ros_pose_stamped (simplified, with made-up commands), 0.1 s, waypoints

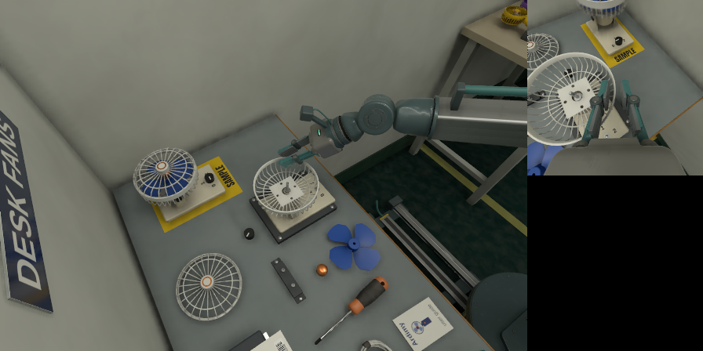R 720 623 932, 43 66 -61, 86 -51 5, 18. Base. Camera 340 892 1518, 51 -27 -82, -52 -85 -4
pose: {position: {x: 0.7202, y: 0.6230, z: 0.9315}, orientation: {x: -0.776, y: -0.451, z: -0.393, w: 0.198}}
gripper: {position: 0.0180}
base: {forward: 0.0000, left: 0.0000, turn_left: 0.000}

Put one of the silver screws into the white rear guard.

pose: {position: {x: 0.7003, y: 0.6375, z: 0.9738}, orientation: {x: -0.724, y: -0.560, z: -0.335, w: 0.224}}
base: {forward: 0.0002, left: 0.0000, turn_left: 0.000}
